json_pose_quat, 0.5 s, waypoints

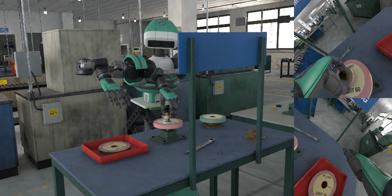R 438 -546 212, 0 1 -100, 100 1 0, 29, tips 55 104 75, 27 144 97, 4 153 102, -17 142 101, -39 121 88. L 444 -250 133, 1 0 -100, -100 0 -1, 51, tips 15 -12 124, 24 -79 125, 6 -77 125, -10 -43 56, -22 -42 50. Base. Camera 1604 -1161 475, -82 55 -17, 56 82 -4
{"right": {"position": [0.438, -0.546, 0.212], "rotation": [0.002, -0.702, -0.712, -0.003], "gripper": 0.029, "thumb": [0.055, 0.104, 0.075], "index": [0.027, 0.144, 0.097], "middle": [0.004, 0.153, 0.102], "ring": [-0.017, 0.142, 0.101], "little": [-0.039, 0.121, 0.088]}, "left": {"position": [0.444, -0.250, 0.133], "rotation": [0.002, -0.708, 0.706, -0.002], "gripper": 0.051, "thumb": [0.015, -0.012, 0.124], "index": [0.024, -0.079, 0.125], "middle": [0.006, -0.077, 0.125], "ring": [-0.010, -0.043, 0.056], "little": [-0.022, -0.042, 0.050]}, "base": [0.000, 0.000, 0.000]}

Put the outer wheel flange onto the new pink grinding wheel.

{"right": {"index": [0.027, 0.144, 0.096], "ring": [-0.017, 0.145, 0.097], "little": [-0.040, 0.123, 0.085]}, "left": {"position": [0.444, -0.249, 0.115], "rotation": [0.002, -0.709, 0.706, -0.002], "gripper": 0.037, "thumb": [0.016, -0.026, 0.123], "index": [0.023, -0.072, 0.125], "middle": [0.006, -0.070, 0.124], "ring": [-0.010, -0.043, 0.055], "little": [-0.021, -0.042, 0.050]}}
